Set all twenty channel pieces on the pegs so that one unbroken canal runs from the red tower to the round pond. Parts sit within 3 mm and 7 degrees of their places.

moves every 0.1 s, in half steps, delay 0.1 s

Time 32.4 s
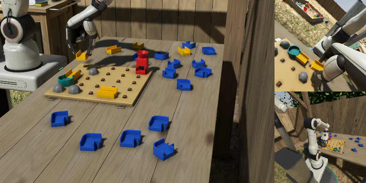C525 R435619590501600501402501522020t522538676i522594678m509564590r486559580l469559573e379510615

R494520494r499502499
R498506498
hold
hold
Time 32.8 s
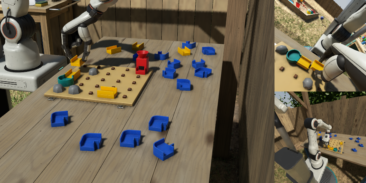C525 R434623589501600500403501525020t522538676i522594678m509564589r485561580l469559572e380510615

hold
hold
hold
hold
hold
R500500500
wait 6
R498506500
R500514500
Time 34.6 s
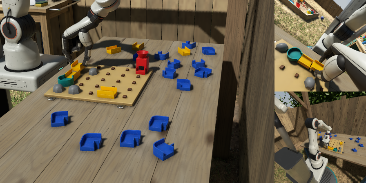C525 R434628589500600500403500525020t522538676i522594678m509564589r485561580l469559572e383511614

R498516500
R498512500
hold
hold
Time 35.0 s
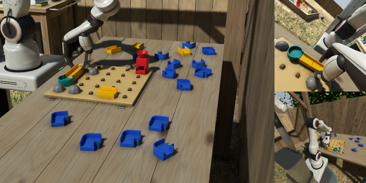C525 R434632589500600500403500525020t522538676i522594678m509564589r485561580l469559572e385511613

hold
Rt500509498i501492498
R500502500t500503499i500497499
Rt500499500i500501500
Rt500499500i500501500
Rt500498500i500502500
Rt500498500i500502500
Rt500497500i500503500
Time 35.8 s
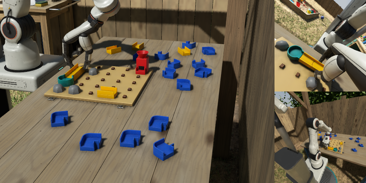C525 R434632589500600500403500525024t522535676i521596678m509564589r485561580l469559572e385511613

Rm500499505r500498503l501498503
R498494498i500502500m500499508r501496505l501496504
R498480500m500500508r501498508l500498507
R506464504500496500500m499500508r501499506l500499505
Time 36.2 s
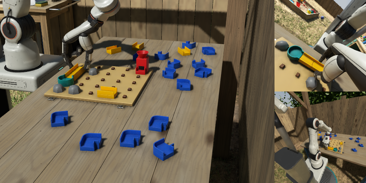C525 R434630589500600500403500525027t522533676i521600678m509563597r486557585l469556577e384511613

R537458522500474500500m499499507r500500503l501500503
R570460542500448502500m500499505r499500503l501500502
R593470555500436502500m500500503r499500503l501500502
R601480559500432500500m500500502r500500503l500500503
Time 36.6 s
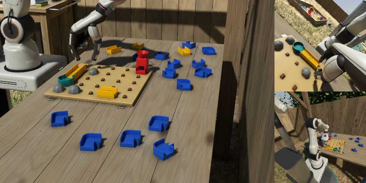C525 R444623594500600500400500499027t522533676i522600678m509562604r486558590l470556581e385511615

R603488559500430500500r500500503
R603492561500428498500l500500502
R605494561500428498500
R603494559500430498500
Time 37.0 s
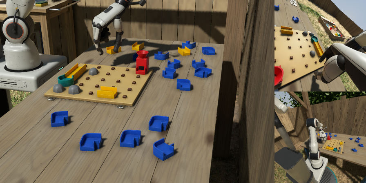C525 R467620607499600500414499448027t522533676i522600678m509561605r486557593l469556584e397515621

R603496559500430496500
R603498559500430496500
R601498559500430496500
R603500559502430496500
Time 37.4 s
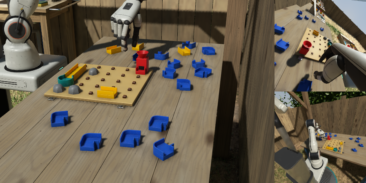C525 R490620620498600499451499413027t522533676i522600678m509561605r486558593l469556584e407519628

R603502559502430496500
R603504559500428496500
R599508557500430496500
R591512553502436496500
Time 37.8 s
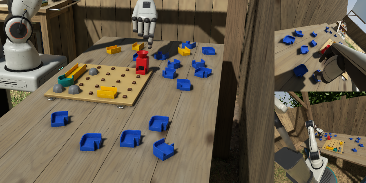C525 R515621634498600499509499400027t522533676i522600678m509561605r486558593l469556584e415525636

R560522535502458494500
R525526515502480494500
R506518504
hold
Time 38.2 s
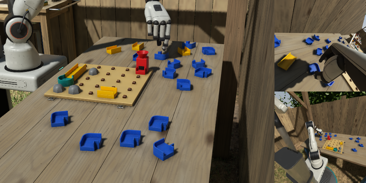C525 R523626639499600500528500404027t522533676i522600678m509561605r486558593l469556584e417527637

hold
hold
hold
R500502498t500494500i500506500
R500506496t500491500i500508500
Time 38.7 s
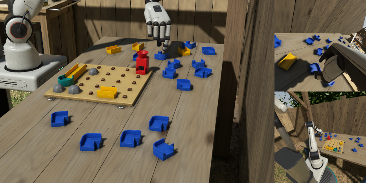C525 R524626639500600500528500404027t522533676i522600678m509561605r486558593l469556584e417527637

R500512496
R498518498
R498526498
R498528498
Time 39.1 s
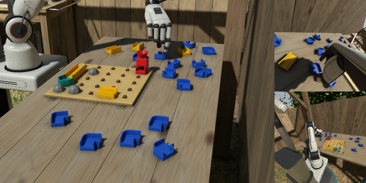C525 R524629639500600500528500404039t522524676i522608678m509562605r486558593l469556584e418528637

R498522498
R498514500
R498504500
hold
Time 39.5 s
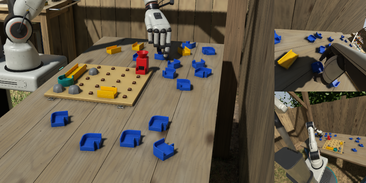C525 R524635639500600500528500404040t522524676i522608678m509562605r486558593l469556584e420529638

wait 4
R498496498
hold
hold
hold
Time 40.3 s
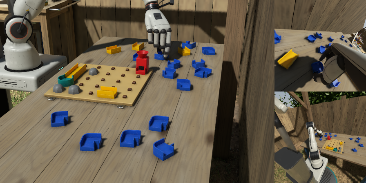C525 R524634638500600500528500404040t522524676i522608678m509562605r486558593l469556584e420529638

Rt500506500i500495500
R496500500
R496502500t500505500i500495500
R498502498t500504500i500495500
Rt500504500
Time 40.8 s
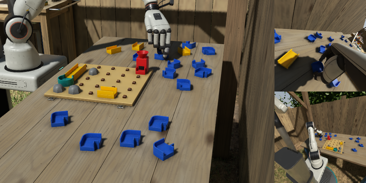C525 R524635639500600500528500404031t522530676i522603678m509562605r486558593l469556584e420529638

R498496498t500499500i499500500
R498482500t500503499i500496499m500500499l501500499
R496460496t500508498i501491498m500500496r500500496l501501496
R491428484500498500500t501512498i502488498m500500495
